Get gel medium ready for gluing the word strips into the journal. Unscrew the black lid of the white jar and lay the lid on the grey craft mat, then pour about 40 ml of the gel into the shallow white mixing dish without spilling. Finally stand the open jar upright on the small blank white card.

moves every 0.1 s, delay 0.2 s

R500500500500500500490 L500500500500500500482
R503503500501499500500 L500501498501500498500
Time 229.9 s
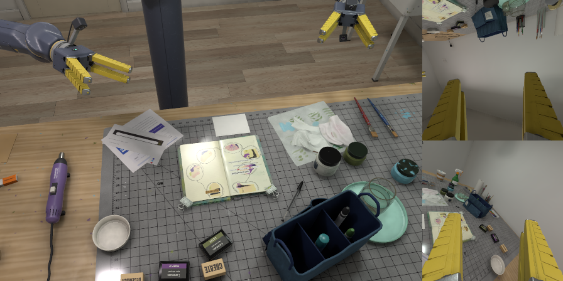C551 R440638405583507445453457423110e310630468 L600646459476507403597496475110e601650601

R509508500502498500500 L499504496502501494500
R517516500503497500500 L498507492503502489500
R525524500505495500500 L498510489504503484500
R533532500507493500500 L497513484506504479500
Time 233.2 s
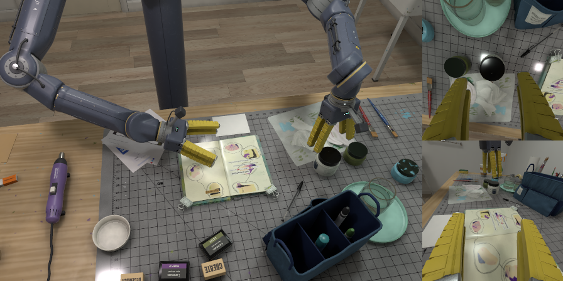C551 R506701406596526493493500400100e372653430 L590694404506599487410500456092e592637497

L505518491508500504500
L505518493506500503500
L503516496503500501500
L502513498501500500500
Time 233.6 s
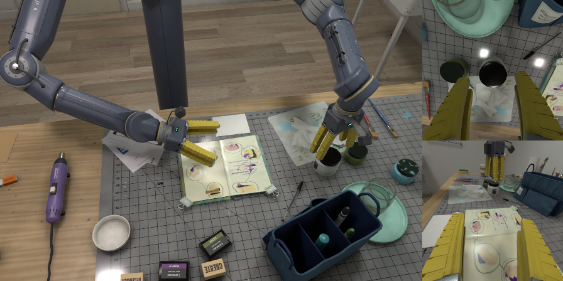C551 R506701406596526493493500400100e372653430 L592700401501600497410500456085e585636489

L501512499
L500507499
hold
L500500500
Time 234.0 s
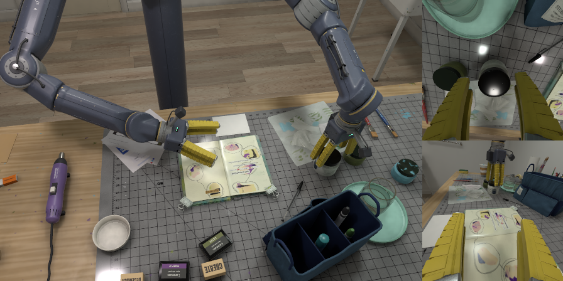C551 R506701406596526493493500400100e372653430 L593706400499600500410500456085e579636484

hold
hold
L500500500500500500460
L500500500500500500460
L500500500500500500460
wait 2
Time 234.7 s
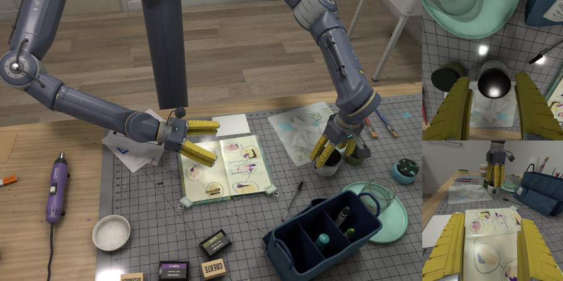C551 R506701406596526493493500400100e372653430 L593707400500600500410500457085e579637484

L499500500500500500464
hold
hold
hold
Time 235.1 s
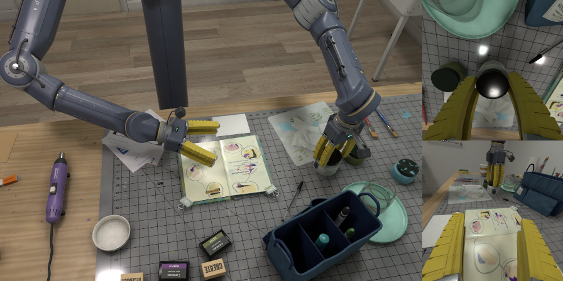C551 R506701406596526493493500400100e372653430 L593707400500600500410500457058e579637484

L500501500
L500500500
L499494501
L498486503
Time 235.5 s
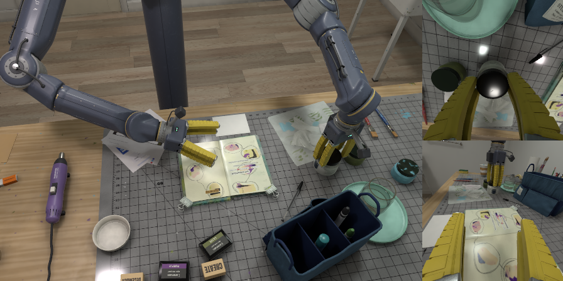C551 R506701406596526493493500400100e372653430 L593707400500600500410500457057e579637484

L496475505
L492470505500501500500
L481472505501504500500
L469479505501507500500
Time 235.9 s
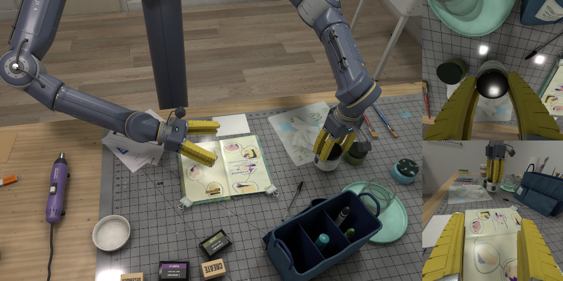C551 R506701406596526493493500400100e372653430 L591700401500600499410500457057e583636487

L458490503501510501500
L451498502501512501500
L447503501501513501500
L445503501500513500500
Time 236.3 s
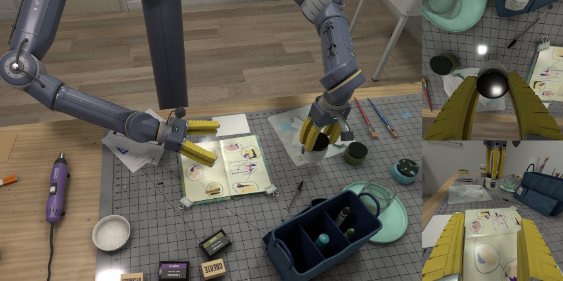C551 R506701406596526493493500400100e372653430 L580693403501600500406500465057e585635489

L446503501500513500500
L447503501500513501500
L448503501500513501500
L449503501500512501500e480509489
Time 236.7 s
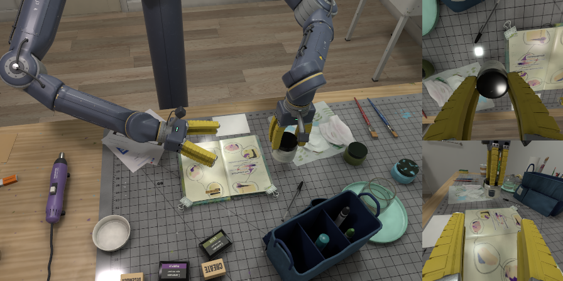C551 R506701406596526493493500400100e372653430 L557694403501600500401501483057e581638486

L455502501501511500500e480508489
L463501501501509500500
L474501501500506500500
L483501501500504501500
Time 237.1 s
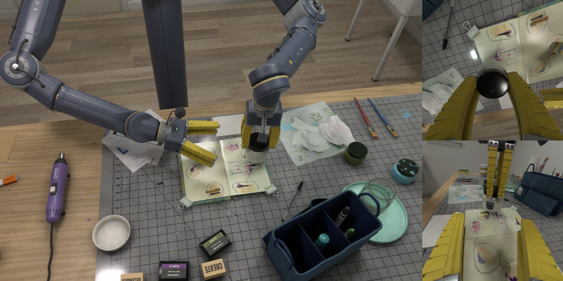C551 R506701405596526493493500400100e372653430 L535695404501600500400501503057e573642482

L492500500
hold
hold
hold
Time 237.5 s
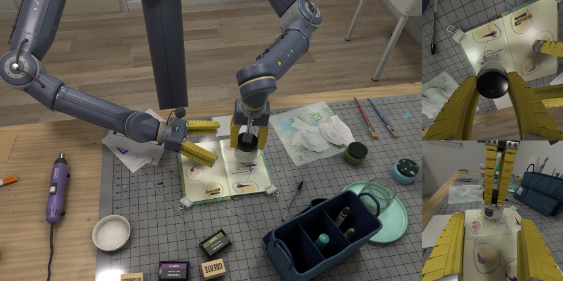C551 R506701406596526493493500400100e372653430 L528696404500600500400500508057e569643480

R508502499500500500492
R516504499
R526506499
R531507498
R531506498
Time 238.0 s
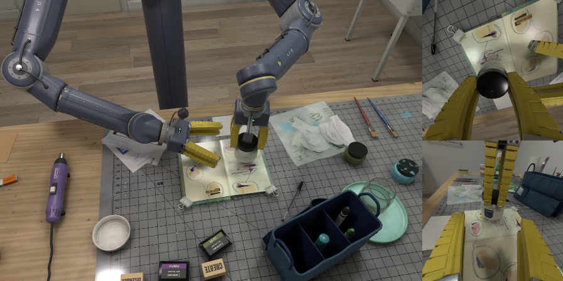C551 R509702405596526493493500400099e375654430 L529696404500600500400500507057e569643480

R527505498500501500500
R523503498
R520502498
R517500498
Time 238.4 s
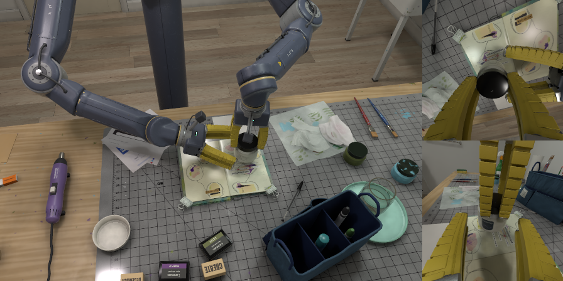C551 R520704404596526493493500400093e387657429 L529696404500600500400500507057e569643480

R515500500
R508500500
R503500500
hold
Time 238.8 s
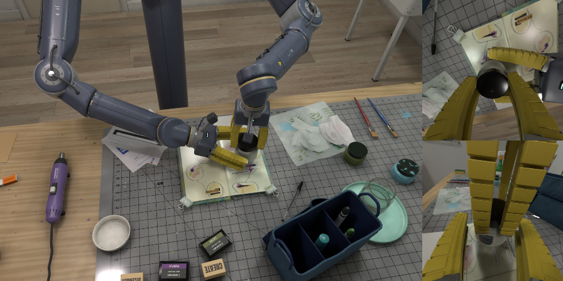C551 R529705404596526493492500400093e394658429 L529696404500600500400500507057e569643480

R500500500500500500462
hold
hold
hold
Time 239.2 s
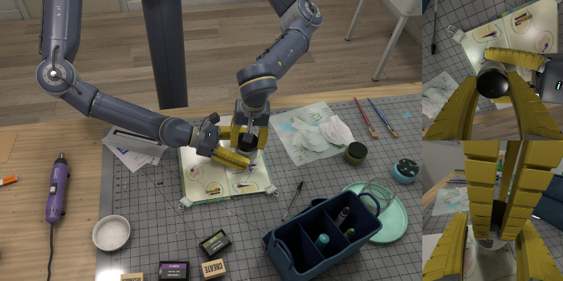C551 R530705404596526493492500400093e395658429 L529696404500600500400500507057e569643480

hold
hold
hold
hold
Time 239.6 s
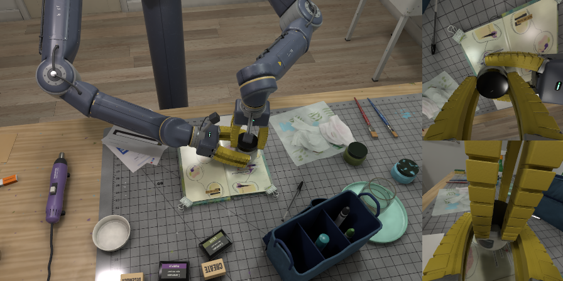C551 R530705404596526493492500400069e395658429 L529696404500600500400500507057e569643480

L500500500500501500523
hold
hold
hold
hold
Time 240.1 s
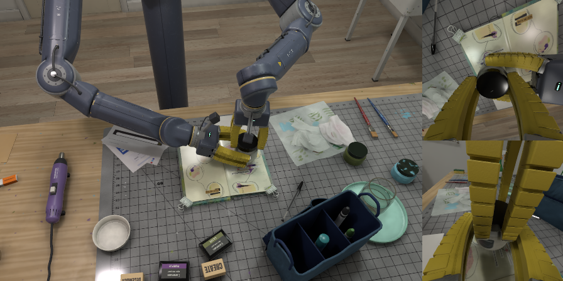C551 R530705404596526492492500400068e395658429 L529696404499600500400499507057e569643480

hold
hold
hold
R500500500
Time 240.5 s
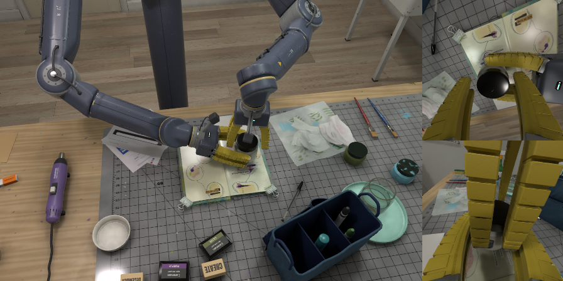C551 R530705404596526493492500400068e395658429 L529696404500600500400499507080e569643480

L500498500
L500496500
L500495500
L501495500500502499500
L501496500500511499500
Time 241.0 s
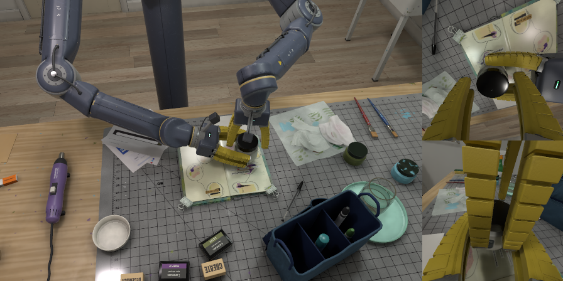C551 R530705404596526493492500400068e395658429 L528695404499600500400499508080e569642479

L500498500500522500500
L499500500500536501500
L500501500500548500500
L500501500500553500500e495510502
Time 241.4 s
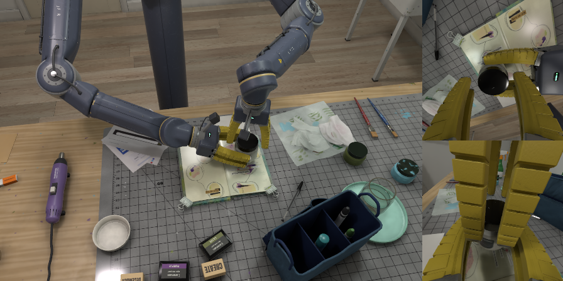C551 R530705404596526493492500400068e395658429 L529693404500600500403500524080e569641479

L500500500500554500500e494511502
L500501501500554500500
L500500500499554500500
L500500500499553500500
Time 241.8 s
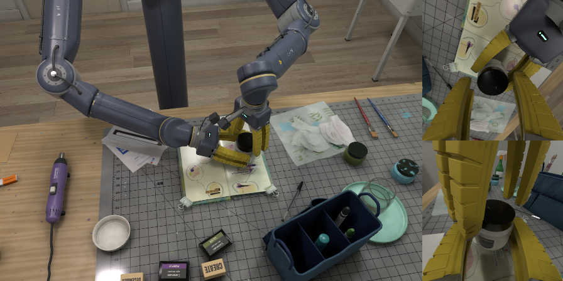C551 R530705404596526493492500400068e395658429 L529694404500600501444499583080e567645480

L499500500500553500500e494508501
L499500500500554499500e493509501
L500501500500554499500e494508501
L501501500500554500500e495507502
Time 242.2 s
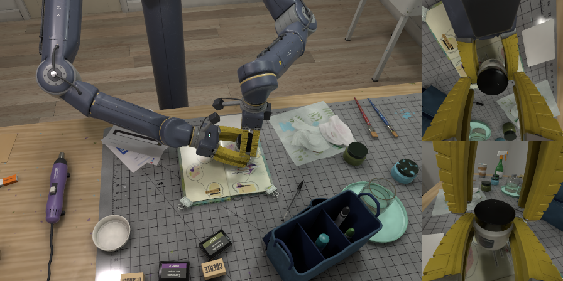C551 R530705404596526493492500400068e395658429 L529694404500600500518500598080e566648481

L500501500500553500500e495507502
L500500500499553500500e495506501
L500500500500554500500e495506501
L500500500500554500500e494506501
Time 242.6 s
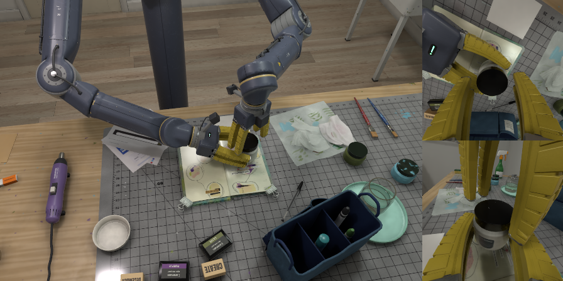C551 R530705404596526493492500400068e395658429 L529694404500600500582500557080e563651481

L499501500500554500500e494507501
L500500500499554500500e495506501
L500500500500552500500e495506501
L500500500500543500500
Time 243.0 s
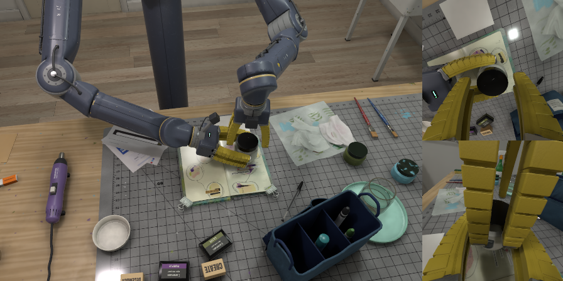C551 R530705404596526493492500400068e395658429 L529694404500600500598500482080e561653481

L500501500500531499500
L500500500500516500500
L500500500500505500500
hold
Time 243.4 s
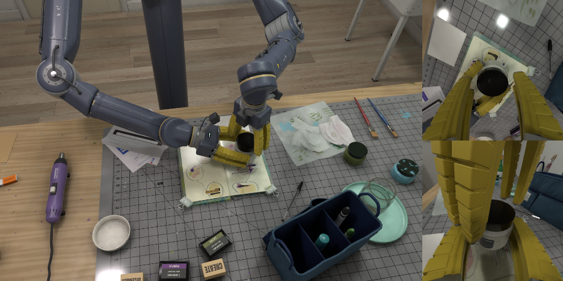C551 R530705404596526493492500400068e395658429 L529694404500600500569500427080e559655482

hold
L500501500500500500500
L499502501500500500462
L499502501
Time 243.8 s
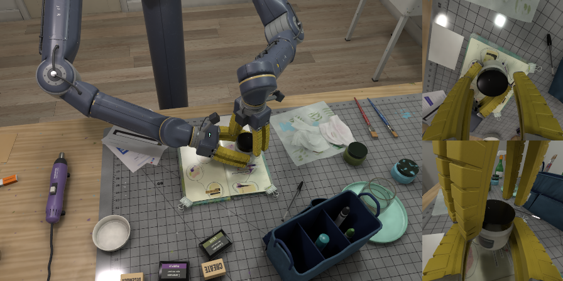C551 R530705404596526493492500400068e395658429 L529694404500600500565500424080e559655482

hold
hold
hold
hold
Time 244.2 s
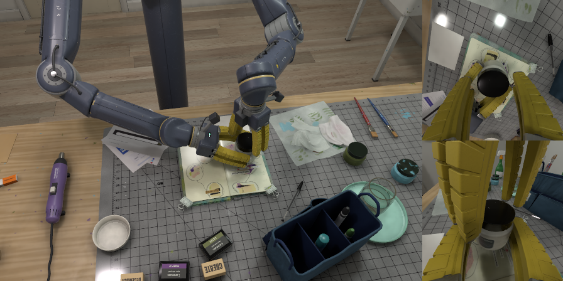C551 R530705404596526493492500400068e395658429 L528695404500600500565500424079e559656482

hold
hold
L500501500500499500500
L500501500500495500500
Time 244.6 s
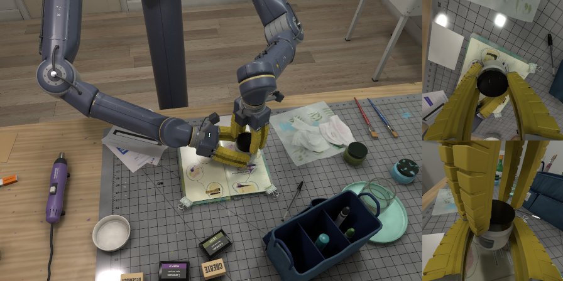C551 R530705404596526493492500400068e395658429 L528695404500600500565500424057e559656482

L500502500500489500500
L500501500500481500500
L501501500500476500500
L500501500500480500500
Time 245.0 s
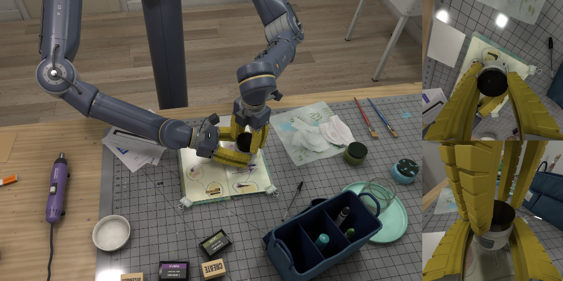C551 R530705404596526496496500400068e396656428 L528695404500600500571500430056e559656482

L500502500
hold
Re497510507
hold
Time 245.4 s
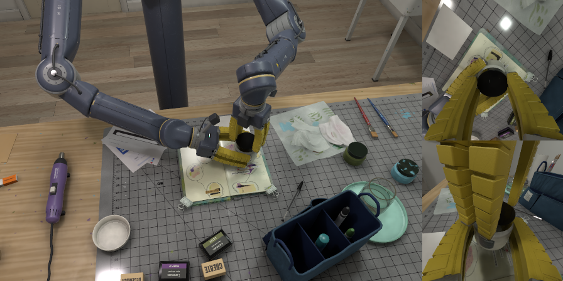C551 R530705404596526495495500400068e396656428 L528694404500600500583500444056e560655482

Re497511508
hold
R500500500500504500500 L501502500500492500500
R500499499500507500500 L501502500500478500500e499501500
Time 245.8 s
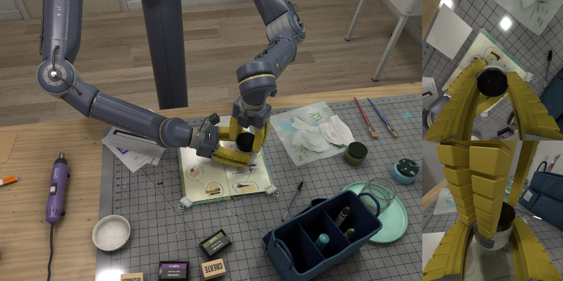C551 R530705404596526495495500400068e395658429 L528694404500600500583500444056e560655482

R500499499500509500500 L500502500500462500500e501500500
R499499500500511500500 L500502500500451500500e503497500
R499499500500511499500 L500502501500447500500e505496500
R500499500499512499500e498513511 L501502501500446500500e505495500
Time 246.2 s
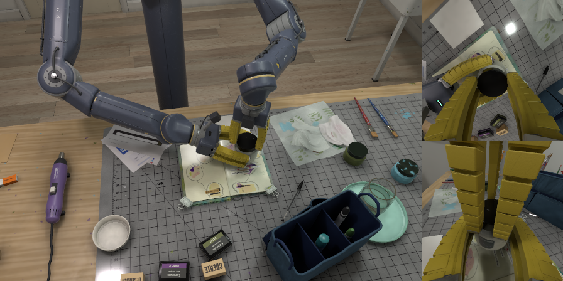C551 R530705404596526486486500401068e394661431 L528694404500600500598500478056e560654482

R500499500499513500500e499513511 L501502500500446500500e505495499
R500499500499513500500e501515513 L501501500500446500500e505494499
R499499500499514500500e503518516 L501501501501445500500e504494499
R499499500499515500500 L500502501501445500500e504494499
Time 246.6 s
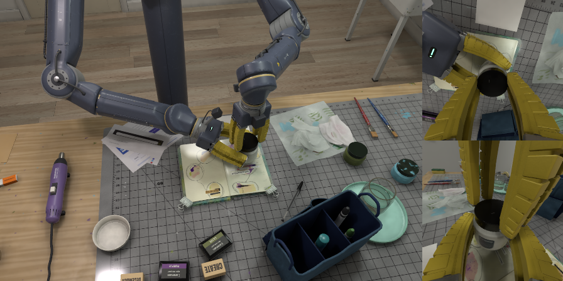C551 R530705403591526469468500405068e393666436 L528694404500600500585500552056e563652482

R499499500499516500500 L501502500501445500500e505494499
R499499499499516500500 L501502500501446500500e505494499
R500499500499516500500 L501502501501446500500e505494499
R499499500499516500500 L501502501501445500500e505494499
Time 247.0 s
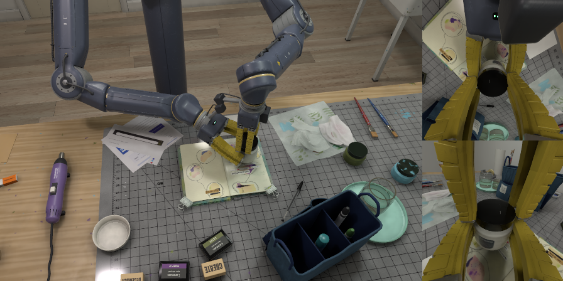C551 R529705403582527450448500415068e396674443 L528694404500600500523501597056e565649481

R499499500499517499500 L501502501501445500500e504494499
R499499499499517499500 L501502500501446500500e504493499
R500499499499517500500 L501502501501445500500e505493499
R499499500499517500500 L501501501500445500500e505494499
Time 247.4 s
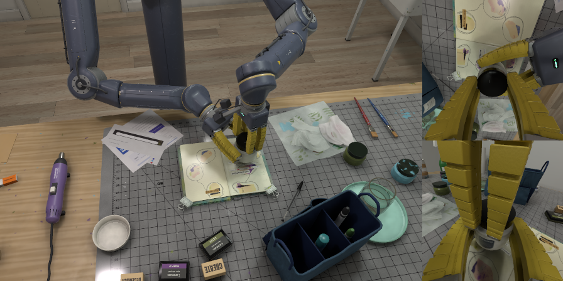C551 R529705403570527434431500427068e402683453 L528694404500600500456500590056e567647480

R499499500499517500500 L501502501500446500500
R500499500499516500500 L501502501501446501500
R500499500500516500500 L501502501501445501500
R499499500500516500500 L501502501500445500500e504494499
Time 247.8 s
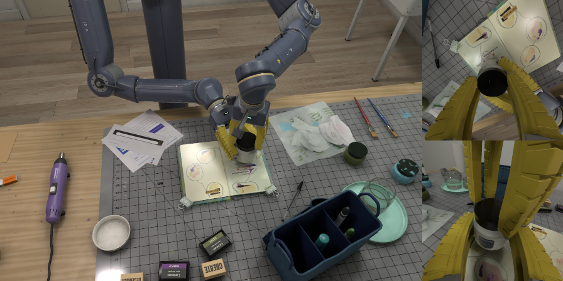C551 R529705403550526417414500449068e413691465 L528694404500600499403501523056e568644480

R500499500500515500500 L501501501500446500500e503495500
R500499501500513500500 L501502501500446501500e504495500
R500499501500513500500 L501502501500445501500e504493499
R499499500500512500500 L500501501500445500500e504493499
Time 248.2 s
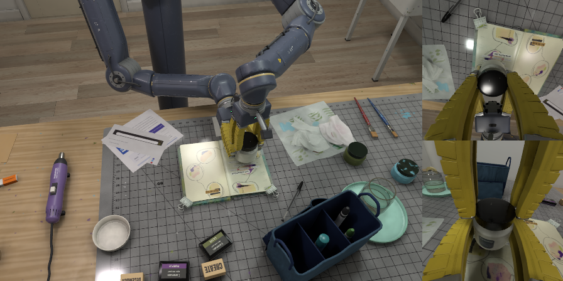C551 R529705403530526408405500469068e425694476 L528694404500600500415500448056e570640479

R500499501500511500500e521496509 L500502501500449500500
R500499500500509501500 L500502500500459500500
R501499500500507501500 L501501500500471500500
R500499501500504500500 L501499500500486500500
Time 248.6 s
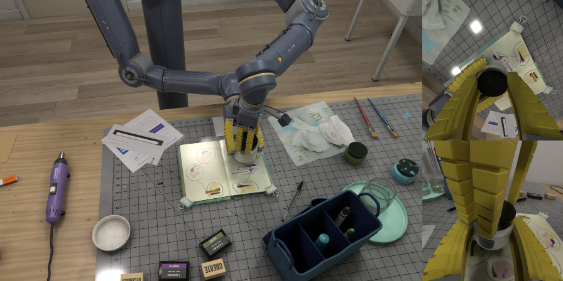C551 R528705403515526405401500485068e435693482 L528694404500600500474500403056e572637479

R500499501500502500500 L500497501500496500500
L500496500
L500496500
hold
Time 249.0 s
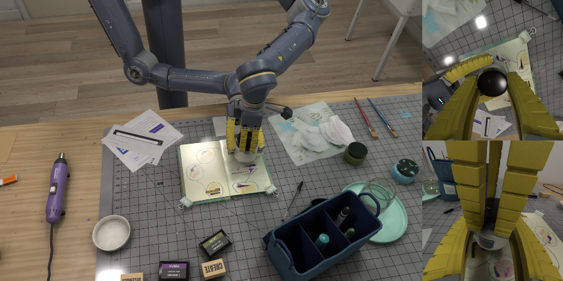C551 R528705403509526404400500490068e440692483 L528693404500600500492500400056e573635478

L500499500
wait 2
L500493500
L502486500500499500500
L512483499500498500500
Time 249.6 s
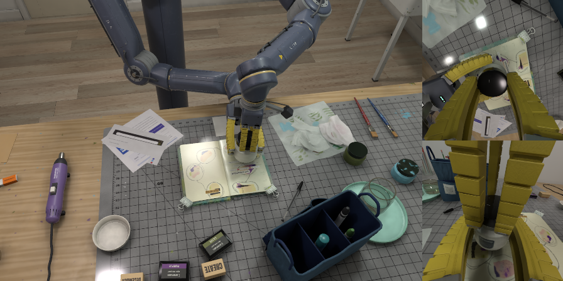C551 R528705403509526404400500490068e440692483 L528692404500600500492500400056e573635478

R499500500 L524486497501497500500
R494499497 L537497495501495500500
R487499493501501499500 L544511495500493500500
R477498486 L542526495500493500500e507516513
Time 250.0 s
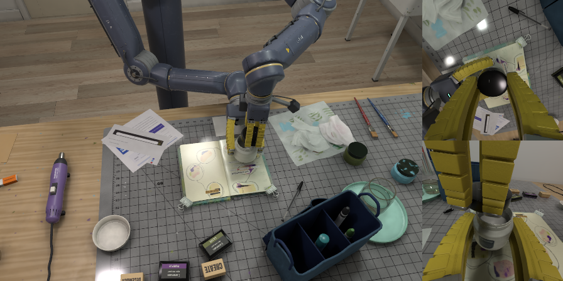C551 R528705403509526404400500490068e440692483 L532687404500600500494500400056e576630478

R470497482501502499500 L535536496499493500500
R462496478502503499500 L527541497499494499500
R458496476503503498500 L523542498499496499500
R456496475503503498500 L515539498499497499500
